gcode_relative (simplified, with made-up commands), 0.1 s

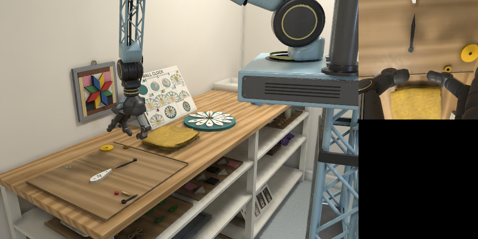R 653 -43 102, 3 -2 -100, 95 -31 3, 33, tips 0 -29 158, 30 123 159, 0 27 160, -30 123 158. Base. Camera 4 1023 583, 37 -87 -32, -93 -38 -3

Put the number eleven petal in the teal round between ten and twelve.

G91 G1 X5.6 Y26.4 Z0.6 A0.3 B-0.4 C1.2 S32.5
